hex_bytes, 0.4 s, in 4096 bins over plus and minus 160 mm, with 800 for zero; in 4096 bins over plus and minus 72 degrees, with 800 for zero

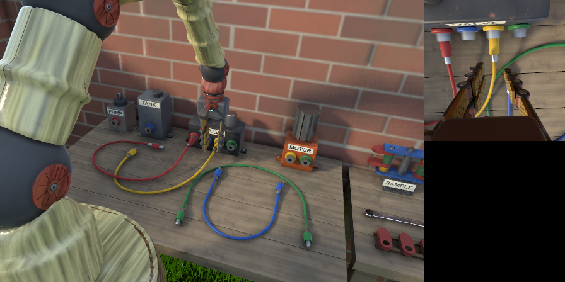R 27 601 915, 2 100 6, 95 0 -31, 36. Base. Camera 693, 2 54 84, 100 -4 0

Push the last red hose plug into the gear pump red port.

81843976C7D07E1B6CBA6800800800
